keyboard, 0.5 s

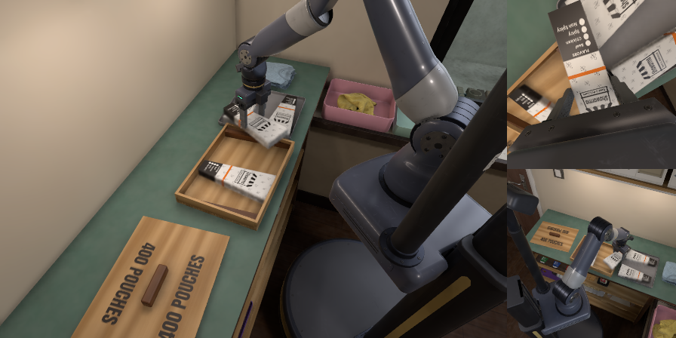R 10 615 785, 0 100 0, 68 0 74, 72. Base. Camera 1493, 1 74 67, 100 -2 0

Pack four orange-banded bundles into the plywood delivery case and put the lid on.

> d7 f13 s49 q18 x5
